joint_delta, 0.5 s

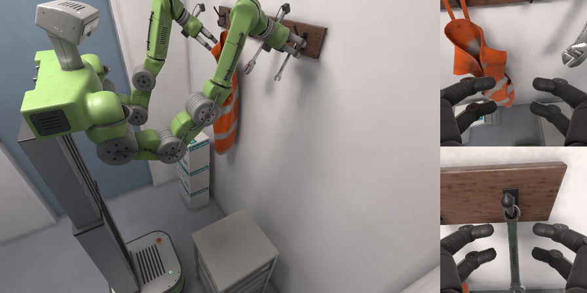R joints 5 69 51 40 144 119 -131, 731 -231 1627, 89 0 -46, -1 -100 -2, 47, tips 18 -32 131, 18 31 130, -18 32 131, -18 -32 131. L joints -17 52 95 17 54 -156 156, 572 99 1588, 75 -2 -66, -8 -99 -7, 44, tips 18 31 130, 18 -30 130, -18 -30 130, -18 30 130. Torso joints 830. Camera 83 -819 1824, 41 67 -62, 87 -50 2

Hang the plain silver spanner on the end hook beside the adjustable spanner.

R507468604499439613435499t500500500i500499500m500500500r500500500 Lt500500500i500500500m500500500r500500500
